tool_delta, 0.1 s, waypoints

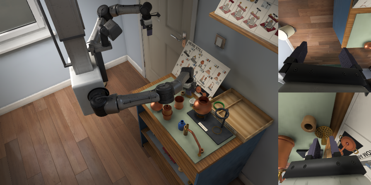R 277 1212 1109, 18 97 -19, 70 0 72, 30. L -12 925 1507, 0 100 0, 30 0 -95, 94. Base. Camera 2115, -6 73 68, 100 8 0

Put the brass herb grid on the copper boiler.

R500500499500500499480 B500500500
